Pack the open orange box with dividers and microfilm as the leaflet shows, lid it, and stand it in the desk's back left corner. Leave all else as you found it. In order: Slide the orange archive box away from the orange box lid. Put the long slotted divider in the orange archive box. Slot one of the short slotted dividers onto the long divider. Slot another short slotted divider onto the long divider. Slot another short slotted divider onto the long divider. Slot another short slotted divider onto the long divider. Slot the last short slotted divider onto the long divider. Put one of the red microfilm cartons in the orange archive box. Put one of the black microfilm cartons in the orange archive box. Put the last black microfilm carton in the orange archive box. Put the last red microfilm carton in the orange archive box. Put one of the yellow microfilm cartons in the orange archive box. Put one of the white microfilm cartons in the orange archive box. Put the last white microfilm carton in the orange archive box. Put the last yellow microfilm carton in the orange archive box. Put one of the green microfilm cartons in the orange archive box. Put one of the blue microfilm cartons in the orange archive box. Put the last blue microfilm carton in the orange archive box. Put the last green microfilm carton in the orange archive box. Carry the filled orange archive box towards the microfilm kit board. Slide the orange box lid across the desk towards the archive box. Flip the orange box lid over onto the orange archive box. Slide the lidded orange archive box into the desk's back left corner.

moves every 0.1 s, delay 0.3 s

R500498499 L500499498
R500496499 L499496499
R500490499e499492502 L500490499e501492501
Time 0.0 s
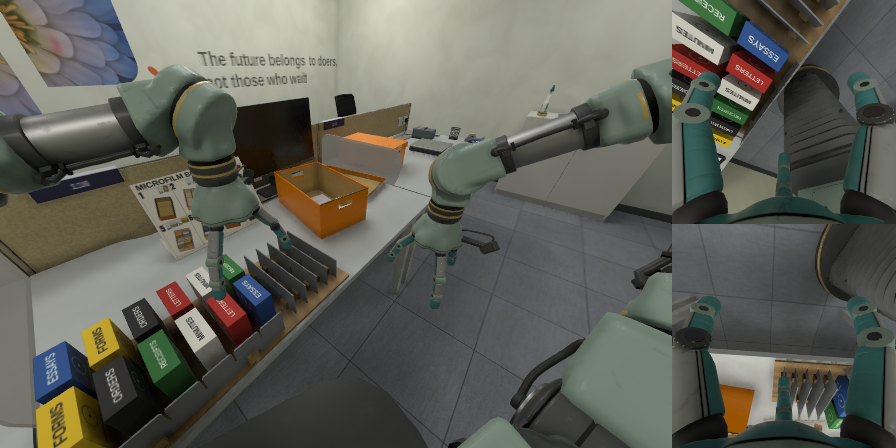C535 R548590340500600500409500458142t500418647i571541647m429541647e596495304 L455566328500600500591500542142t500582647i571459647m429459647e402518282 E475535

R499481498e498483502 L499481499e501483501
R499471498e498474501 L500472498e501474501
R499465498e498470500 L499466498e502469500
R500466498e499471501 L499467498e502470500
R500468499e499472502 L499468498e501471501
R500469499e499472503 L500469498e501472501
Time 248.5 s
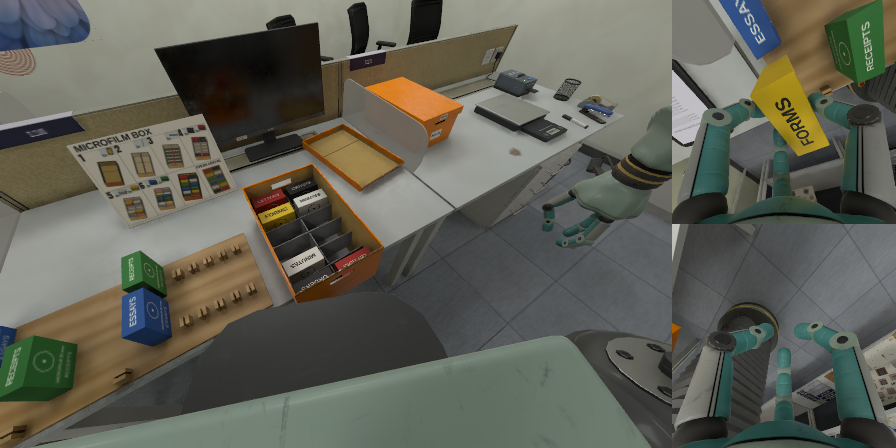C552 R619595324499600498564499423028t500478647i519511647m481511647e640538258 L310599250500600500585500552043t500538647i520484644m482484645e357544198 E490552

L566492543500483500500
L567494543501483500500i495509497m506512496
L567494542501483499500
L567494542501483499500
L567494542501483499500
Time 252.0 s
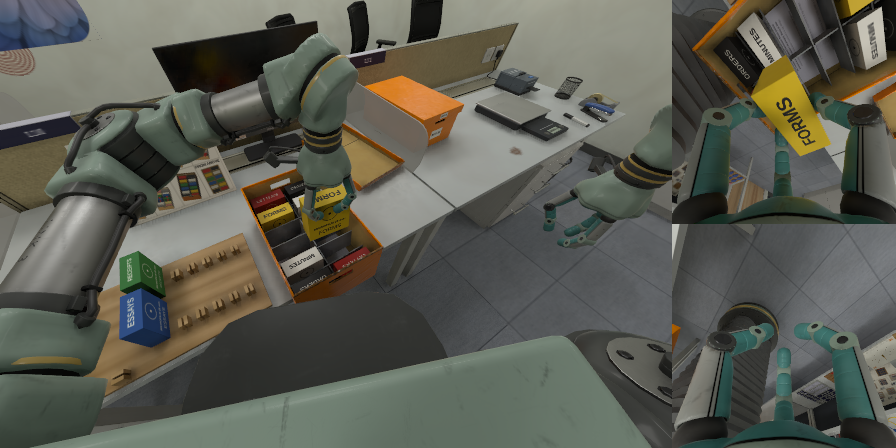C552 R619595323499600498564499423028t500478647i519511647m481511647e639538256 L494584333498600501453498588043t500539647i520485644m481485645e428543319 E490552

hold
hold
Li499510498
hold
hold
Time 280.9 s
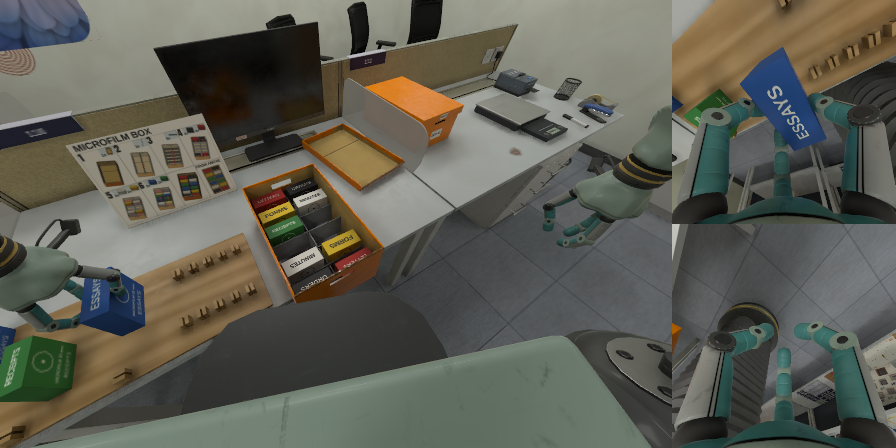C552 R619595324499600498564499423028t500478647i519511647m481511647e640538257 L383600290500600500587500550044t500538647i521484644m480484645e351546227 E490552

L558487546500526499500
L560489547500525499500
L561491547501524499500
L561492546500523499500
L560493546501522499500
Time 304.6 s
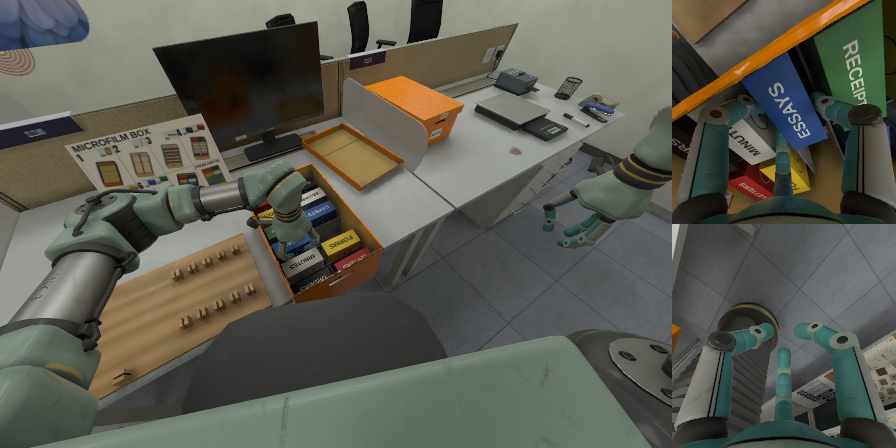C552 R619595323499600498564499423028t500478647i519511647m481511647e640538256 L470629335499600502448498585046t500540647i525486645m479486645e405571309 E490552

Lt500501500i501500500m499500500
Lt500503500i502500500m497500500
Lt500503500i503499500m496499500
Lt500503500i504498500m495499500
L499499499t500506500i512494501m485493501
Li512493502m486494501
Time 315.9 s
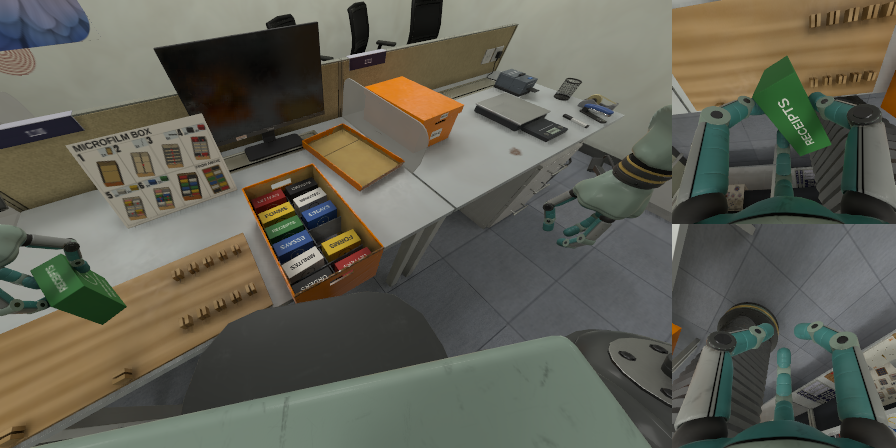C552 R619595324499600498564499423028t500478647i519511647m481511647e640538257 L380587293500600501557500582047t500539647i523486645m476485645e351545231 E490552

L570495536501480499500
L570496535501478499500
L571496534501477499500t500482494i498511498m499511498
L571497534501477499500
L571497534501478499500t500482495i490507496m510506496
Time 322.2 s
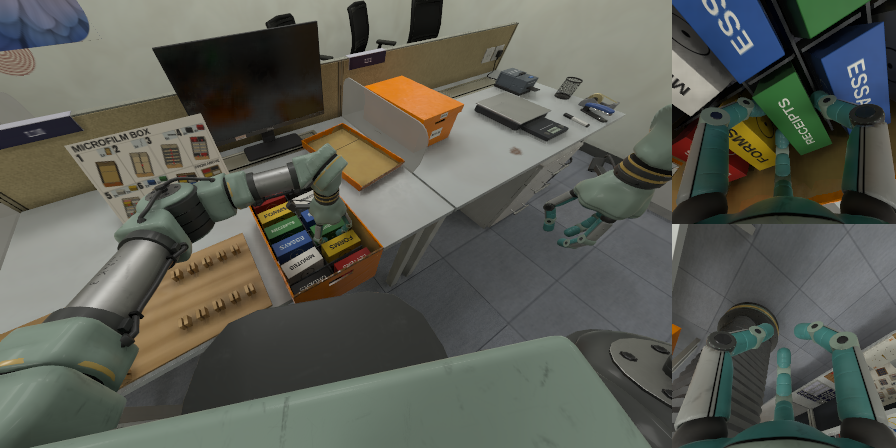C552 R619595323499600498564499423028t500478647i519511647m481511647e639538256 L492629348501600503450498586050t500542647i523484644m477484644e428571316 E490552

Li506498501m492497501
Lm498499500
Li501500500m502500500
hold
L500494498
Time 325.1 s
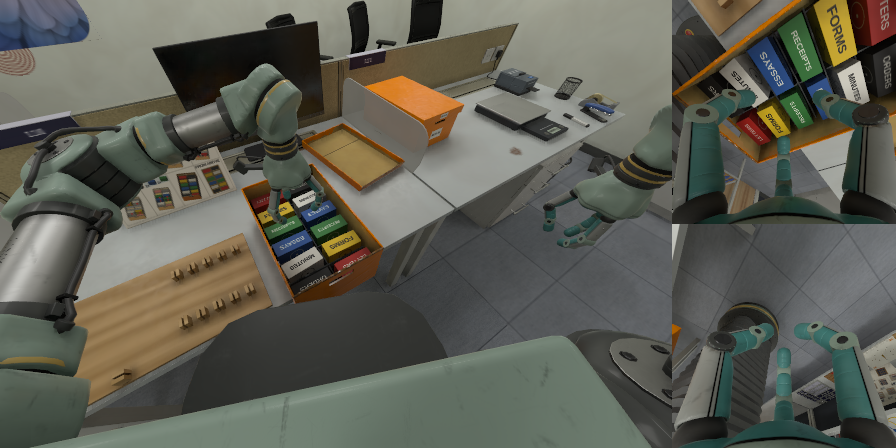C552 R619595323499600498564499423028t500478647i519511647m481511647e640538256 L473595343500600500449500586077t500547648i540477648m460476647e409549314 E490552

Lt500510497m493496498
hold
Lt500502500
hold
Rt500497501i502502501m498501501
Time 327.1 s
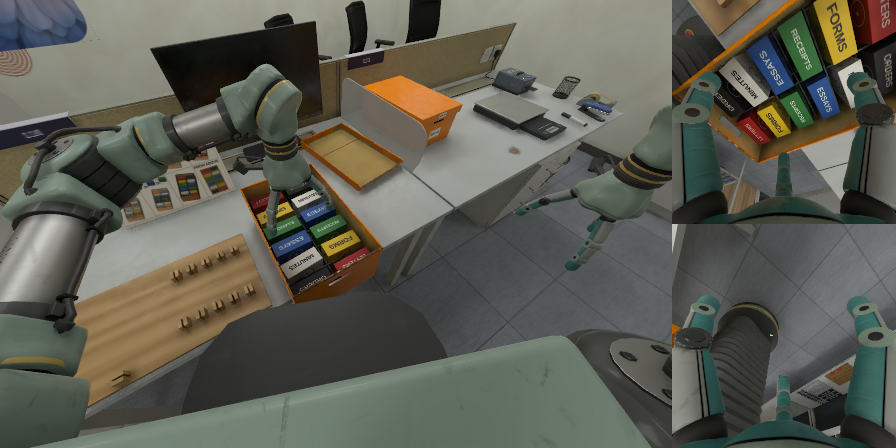C553 R619595323499600498564499423142t500418647i571541646m429541647e639538256 L472595343500600500449500586142t500582647i571459647m429459646e409549314 E490552

B499517427
B499518422
B499518420
B499518422
B499517426
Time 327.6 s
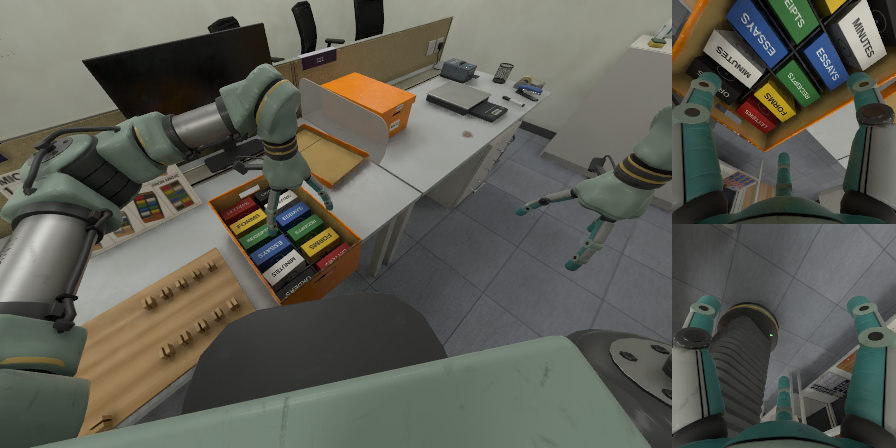C552 R619595323499600498564499423142t500418647i571541646m429541647e639538256 L472595343500600500449500586142t500582647i571459647m429459646e409549314 E490552

B499515433
B499513443
B499510455
B499507469
B499504484
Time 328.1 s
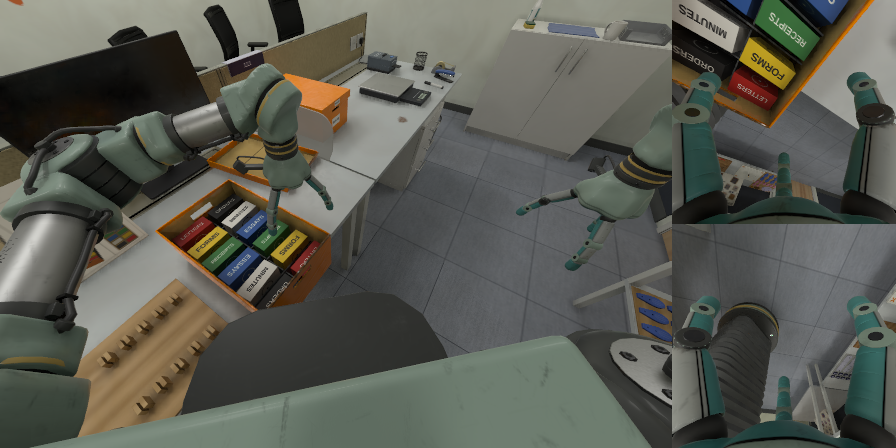C552 R619595323499600498564499423142t500418647i571541646m429541647e640538257 L473595343500600500449500586142t500582647i571459647m429459646e409549314 E490552

hold
hold
hold
hold
hold
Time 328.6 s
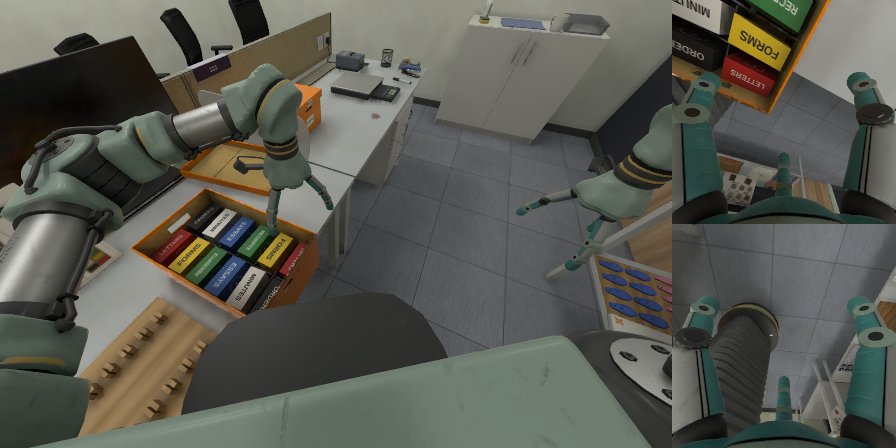C552 R619595324499600498564500423142t500418647i571541646m429541647e640538257 L473595343500600500449500586142t500582647i571459647m429459646e409549314 E490552

Rt500506500i495497500m505497500 L488499499500498500500t500494500i495503500m506503500
Rt500512500i489494500m510494500 L476499501500496500500t500488500i489506500m511506500
Rt500512500m510494500 L458499503500492500500t500489500i490506500m510506500
Rt500509500i490495500m509495500 L444499504500490500500t500491500i491506500m510506500
Rt500506500i490494500m510495500 L433499505500487500500t500494500i490506500m510506500
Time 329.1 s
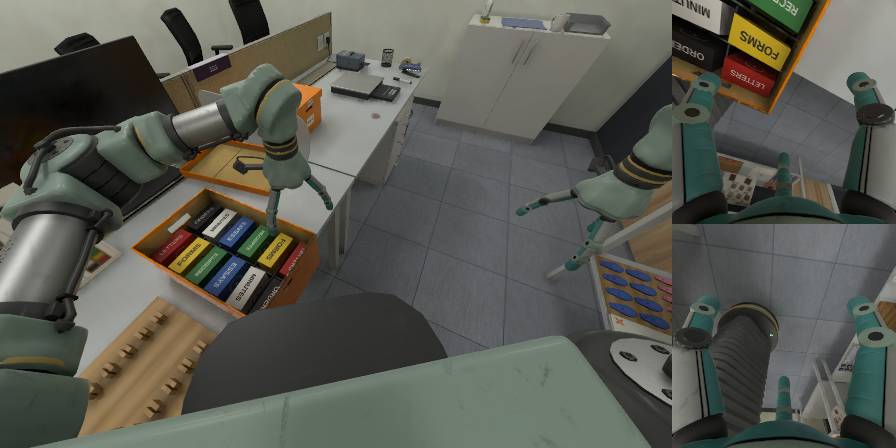C552 R619595323499600498564499423142t500419647i570540647m430540647e640538256 L472595343500600500449500586142t500580647i570460647m430460647e409549314 E490552

Rt500505500i490494500m510494500 L426499505500486500500t500495500i490506500m510506500
Rt500505500i490494500m510494500 L423499506500485500500t500495500i490505500m510506500
Rt500507500i490494500m510494500 L422499506500485500500t500493500i490506500m510506500
Rt500508500i490494500m510494500 L422499506500485500500t500492500i490506500m510506500
Rt500508500i490494499m510494500 L422499505500485500500t500492499i490506499m510506498
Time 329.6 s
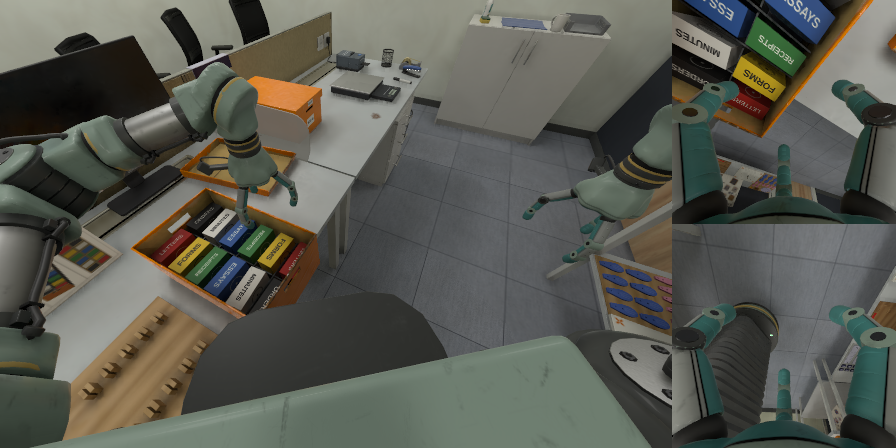C552 R619595323499600498564499423110t500434647i553531647m446531647e640538256 L452595345500600500438500578109t500565647i553469647m447469647e394548307 E490552

Rt500508500i490494495m510494496 L422499505500485500500t500492499i490506494m510506494
Rt500509500i490494491m510494491 L422499505500486501500t500491500i490506491m510506491e472499473
Rt500509499i488493487m511494487 L421499506500486501500t500491500i488507487m512507488
Rt500510497i490494490m510494489 L422500506500485501500t500488496i490506491m510506491
Rt500512492i497498494m503498494 L426504505500485500500t500488492i496502495m503502495
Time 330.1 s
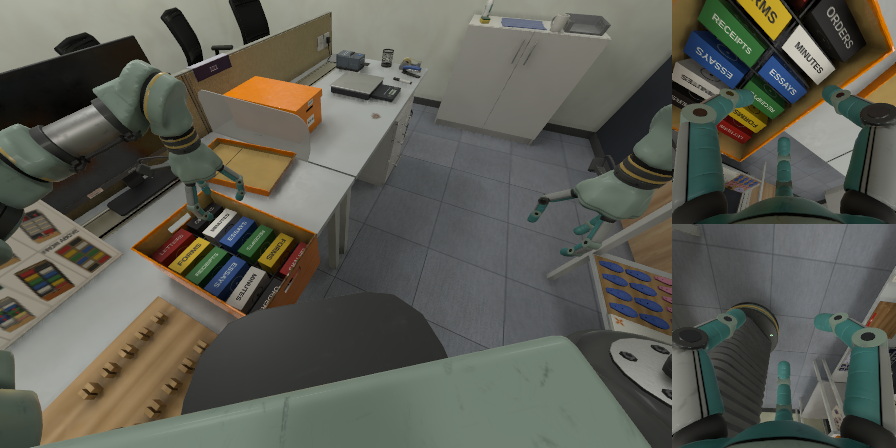C552 R619595323499600498564499423080t500445647i538522645m461522646e640538256 L423595348501600500424501564079t500554646i538478645m462478645e378547294 E490552

Rt500512489i497499498m503498497 L434510504500486500500t500488489i497501498m502501498
Rt500512489i498499500m502499500 L451517503t500488490m502501500
Rt500509495i498499499m502499499 L469523501t500492498i497502499m503502499
Rt500502502i494496497m507496497 L484519500501498501500t500500503i493504497m507504497
Rt500497502i499500500m501499500 Lt500504502i499501500m501500500
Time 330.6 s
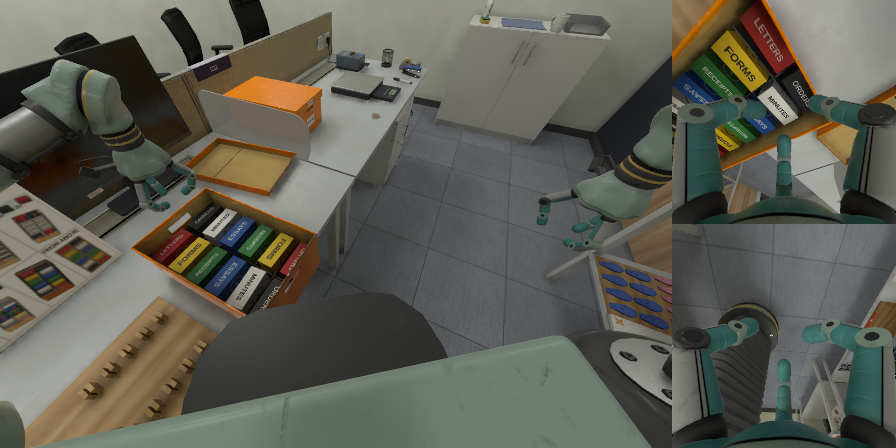C552 R619595324499600498564499423050t500463640i526515632m473515633e640538256 L395596350501600500413501549049t500537639i526485633m474485633e370547285 E490552

Rt500500497m500500501 Lt500500496m499499501
Rt500503496i502501502 Lt500497495
Rt500504497 Lt500496497i502499501
Rt500502499i496497498m505497498 Lt500499499i498501499m503502499
Rt500501500i501500500m500501500 Lt500498499i501500500m499500500
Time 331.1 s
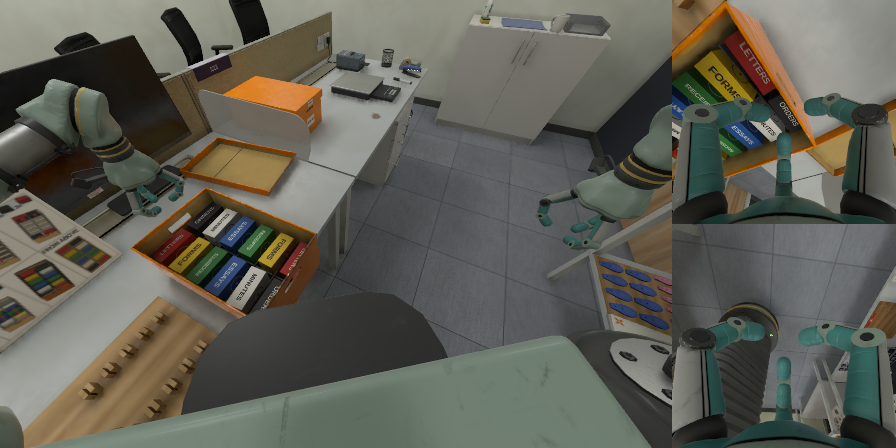C552 R619595323499600498564499423041t500468636i523513632m477513632e640538256 L387602351500600500411500545040t500533636i522487632m478487632e369550283 E490552

Rm499501500 Lm499500500
L501499499
R500499498
hold
hold
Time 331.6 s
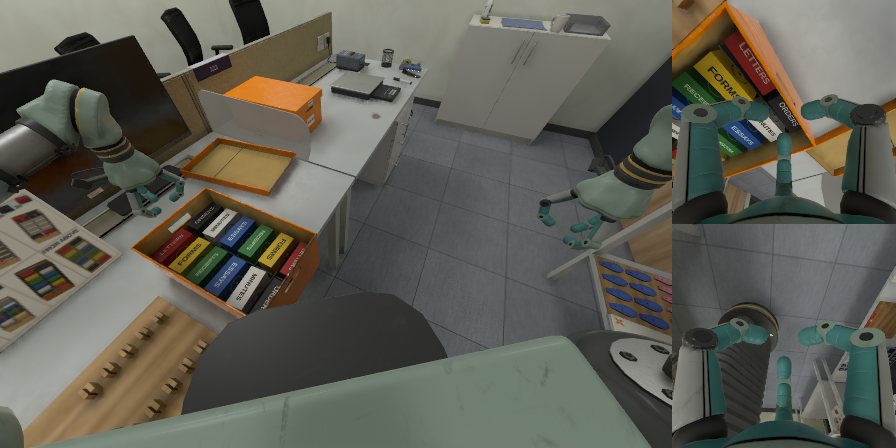C552 R619595324499600498564499423038t500472633i523513632m477513632e640538256 L387602351500600500411500545039t500528633i523487632m477487632e369550283 E490552

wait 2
R499499499
R497500501
R492502503500500501500
R486505507500500502500
R478508510499499503500
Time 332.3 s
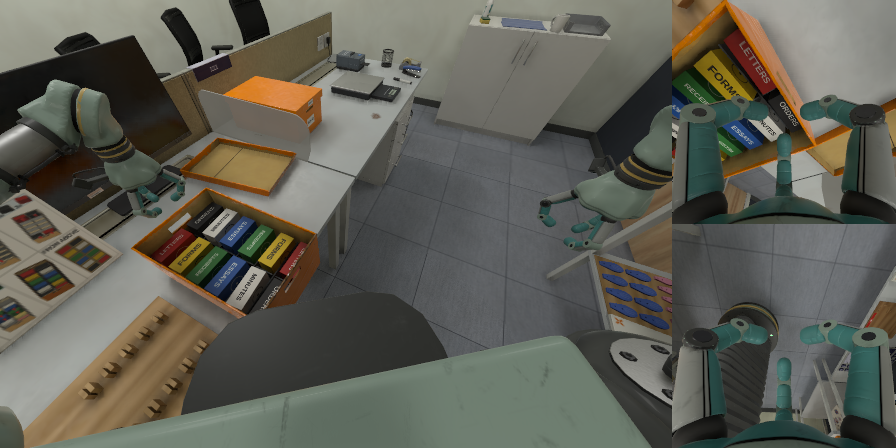C552 R619595323499600498564499423040t500472633i524514632m476514632e640538256 L387602351500600500411500545040t500528632i524487632m476486633e369550283 E490552

R470512514499499504500
R462514518499498505500
R454516520499498506500
R446516522498498507500
R438516523498497507500e486529551
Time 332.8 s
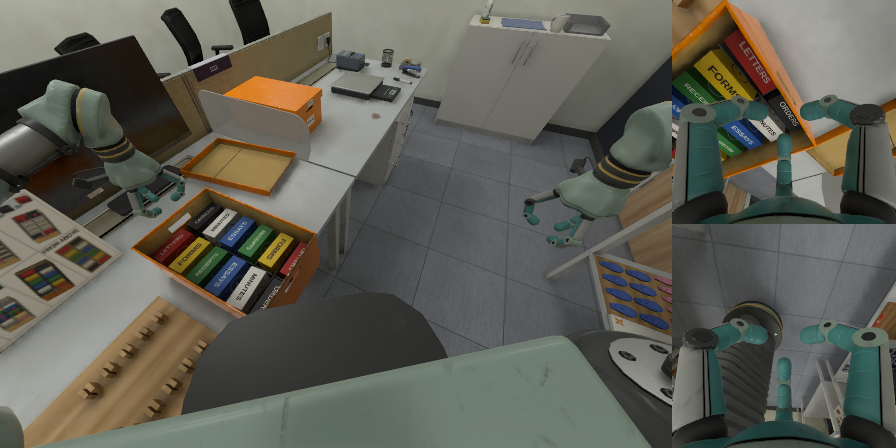C552 R612598327496600497565501424040t500472633i524514632m476514632e640541261 L387602351500600500411500545040t500528632i524487632m476486633e369550283 E490552

R431515523497497507500e481529555
R424513523498496506500e474527561
R417511521497495506500e470525562
R411508518497495505500e462525566
R406505514497494504500e456522567
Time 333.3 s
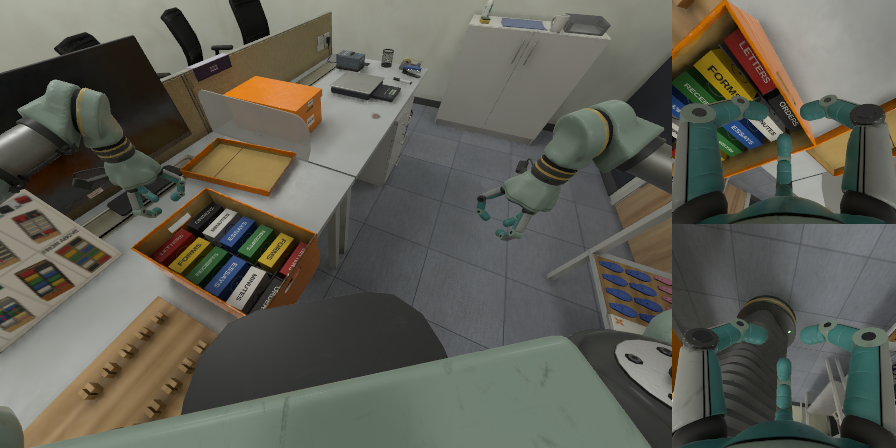C552 R590605336487599494567504426040t500472633i524514632m476514632e636551277 L387602351500600500411500545040t500528632i524487632m476486633e369550283 E490552

R403501509498494503500e450517567
R401498503498493502500e443514566
R401494498499492501500e437509564
R401492491499492500500e433504560
R404490486500492499500
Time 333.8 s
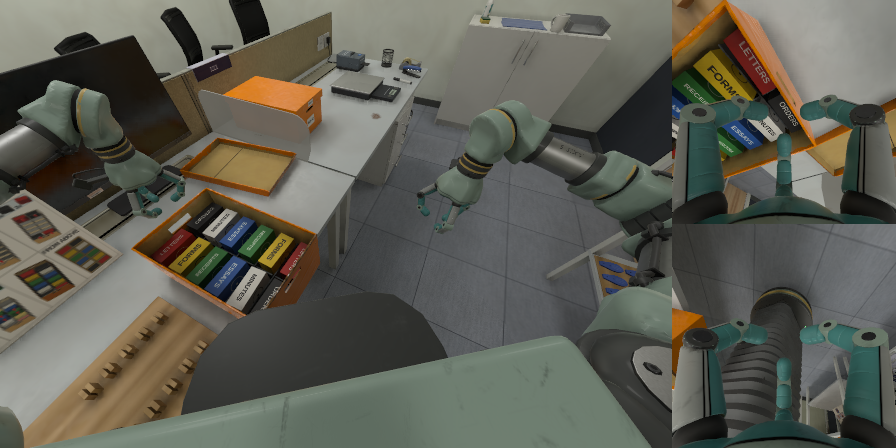C553 R556608342482598489572505431040t500472633i524514632m476514632e622560301 L387603351500600500410500545040t500528632i524487632m476486633e369550283 E490552

R407488479501492498500
R412487474502492498500
R418487469503492497500e423490537
R424487467504492496500e423487531
R431488464504492495500e424483525
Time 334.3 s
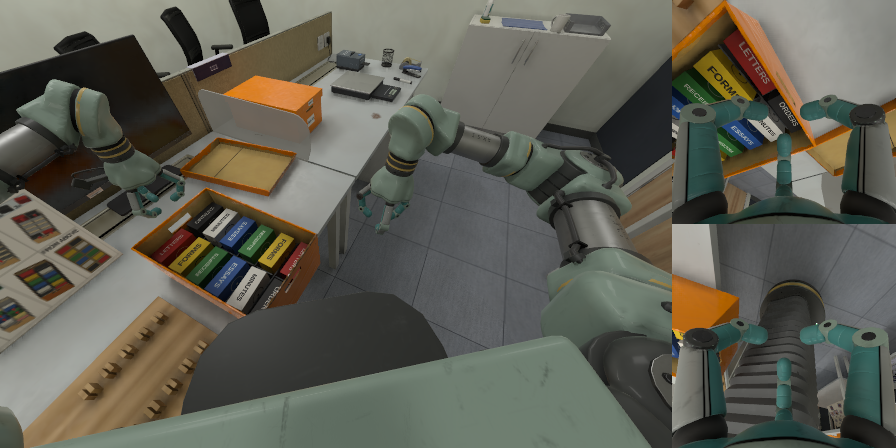C553 R519605338485598486579504439040t500472633i524514632m476514632e597561324 L387602351500600500411500545040t500528632i524487632m476486633e369550282 E490552

R438489463504493495500e425484519
R446490462505494496500e430483513 L501499499
R453492463505494496500e435483508
R460493465506495496500e443483505
R466494468505495496500e449484502
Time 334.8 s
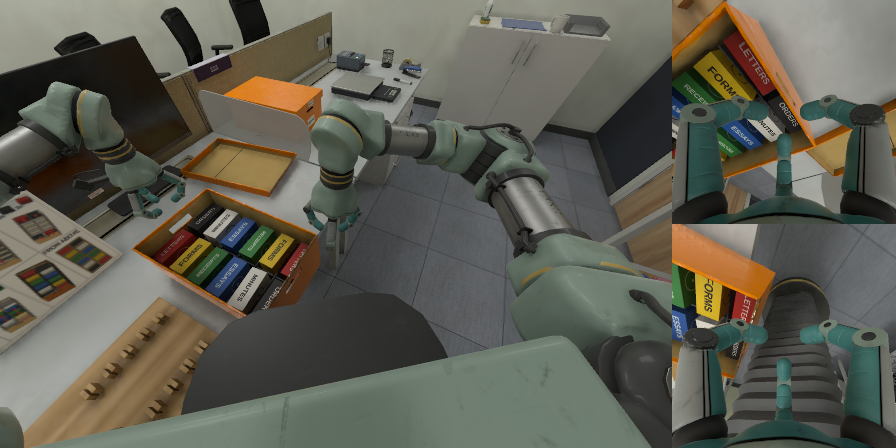C553 R492602326492599490585501448040t500472633i524514632m476514632e568557336 L387603351500600500410500545040t500528632i524487632m476486633e369551282 E490552

R473496470505496497500
R478496474504497497500
R483496478504497498500
R488497483
R492498488502498499500
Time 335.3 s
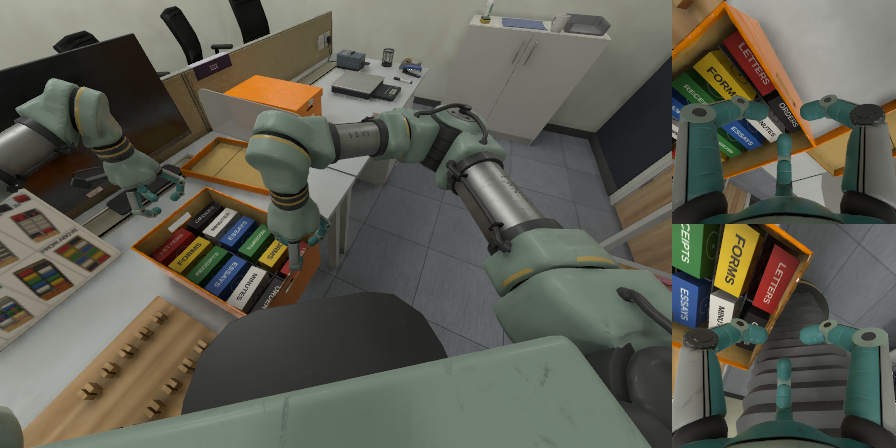C553 R477598314498600496588500453040t500472633i524514632m476514632e546550338 L387602351500600500411500545040t500528632i524487632m476486633e370550282 E490552

hold
hold
hold
hold
hold
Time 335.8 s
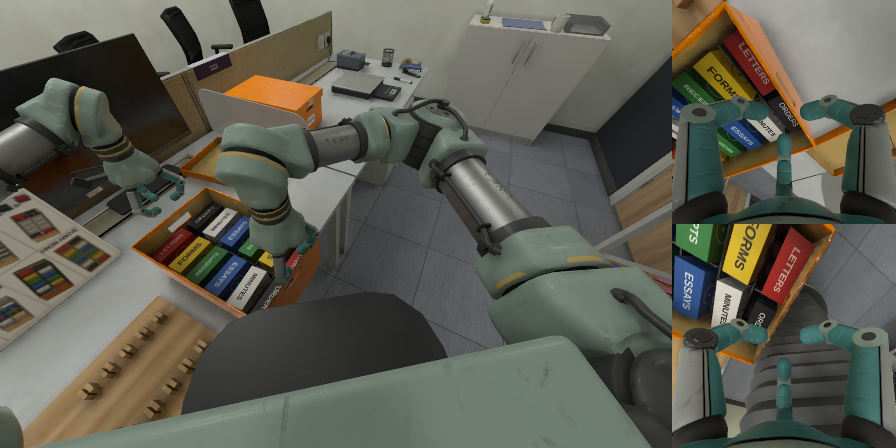C553 R473598309500600500590500456040t500472633i524514632m476514632e536547338 L388602351500600500411500545040t500528632i524487632m476486633e370550283 E490552

hold
R502499499
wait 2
R503508499 L502506498
R503517498501501501500 L503514498
R504528498 L503523498
R503533498 L503526498
R503535499 L502528499
R502535499 L502528499
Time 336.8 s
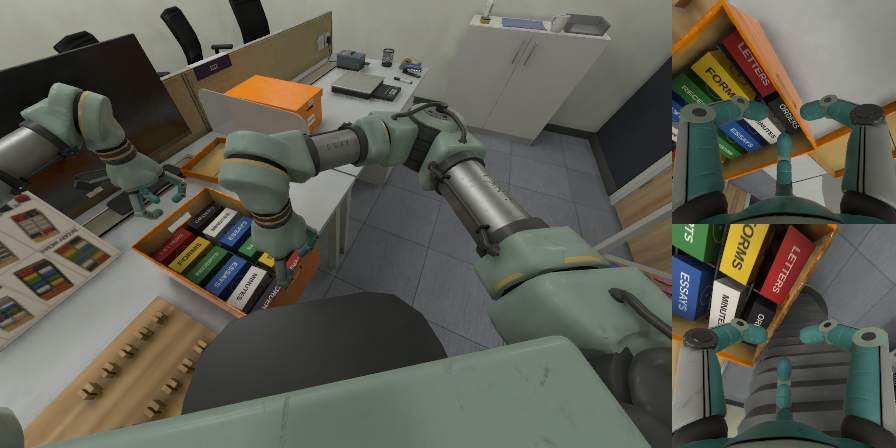C552 R473601308500600500589500455040t500472633i524514632m476514632e536548338 L388605351500600500410500545040t500528632i524487632m476486633e370551282 E490552

R502534499 L502529499
R501534499 L502528499
R501531499 L501526499
R501528499 L501523499
R501519499 L501516499
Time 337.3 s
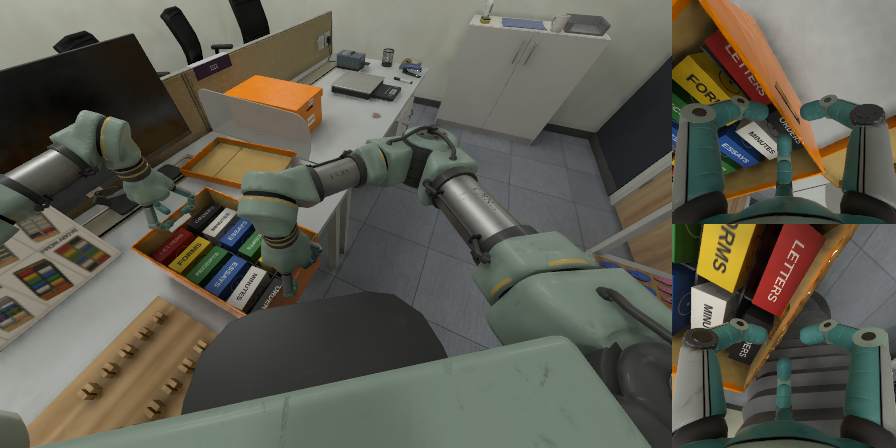C553 R474614308500600500589500455040t500472633i524514632m476514632e538557337 L388616351500600500411500545040t500528632i524487632m476486633e370557282 E490552

hold
hold
hold
hold
hold
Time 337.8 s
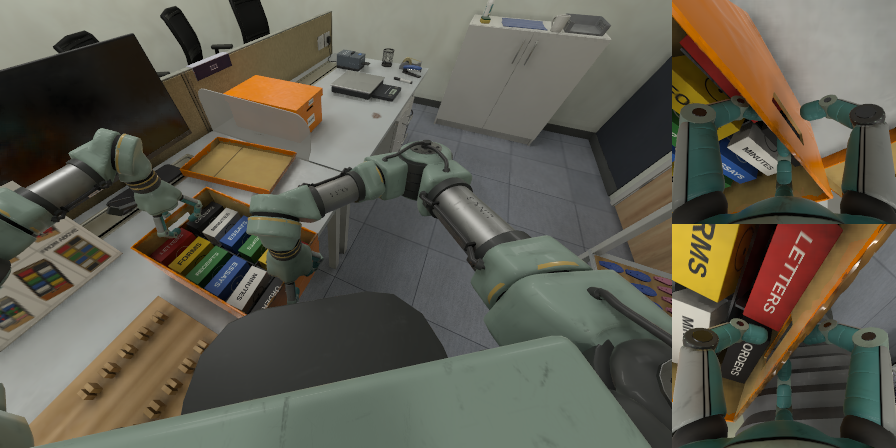C553 R474623308500600500589500455040t500472633i524514632m476514632e538564336 L388623351500600500410500545040t500528632i524487632m476486633e371562282 E490552

hold
hold
L502498499
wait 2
Rt500506500i496498500m504497500 Lt500495500i496502500m504502500
hold
Ri496498500 Li496502500m504502500
Rt500503500i496498500m504498500 Lt500497500i496502500m504502500
Rt500503500i496498500m504498500 Lt500497500i496502500m504502500
Ri496498500m504498500 Li496502500m504502500
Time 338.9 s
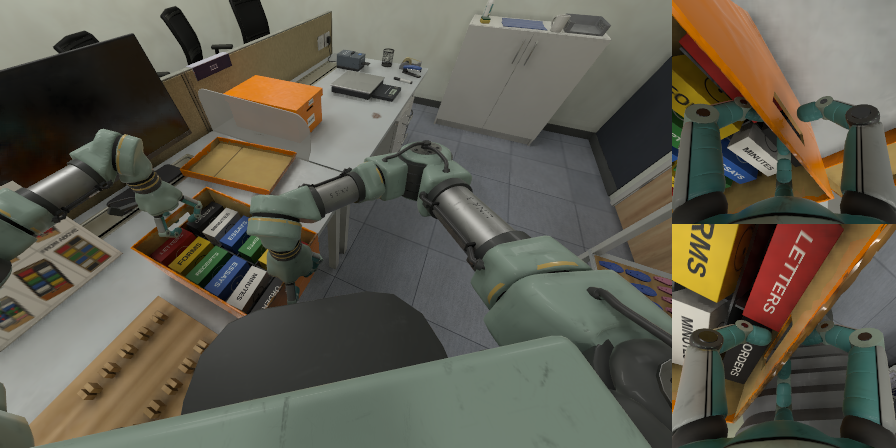C553 R474623308500600500589501455032t500477633i521512632m479512632e538564336 L388624351500600500410500545033t500524632i521488632m479488633e371562282 E490552

Rt500503500i496498500m504498500 Lt500497500i496502500m504502500
Rt500504500i496498500m504498500 Lt500497500i496502500m504503500
Rt500504500i496498500m504498500 Lt500496500i496502500m504503500
Rt500504499i496497500m504498500 Lt500496500i496502500m504503500
Rt500504499i496497500m504498500 Lt500496500i496502500m505502500
